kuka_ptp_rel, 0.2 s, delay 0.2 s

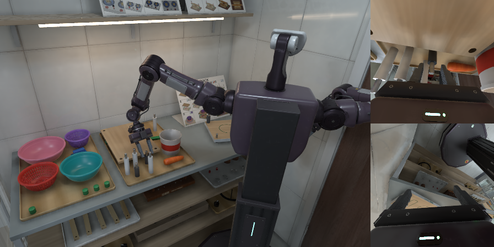R joints 3 102 -4 137 -58 20 62, 341 -229 164, 8 41 -91, -98 17 0, 110. L joints 9 117 -72 94 -60 47 -60, 68 554 70, -35 -46 -82, 79 -62 0, 44. Torso joints 724. Base. Camera -912 124 823, 86 20 -48, 24 -97 2

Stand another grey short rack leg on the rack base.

L: PTP_REL {A1 -0.09, A2 -1.10, A3 -0.15, A4 -0.56, A5 0.50, A6 -0.72, A7 0.52}
L: GRIP(4.0)
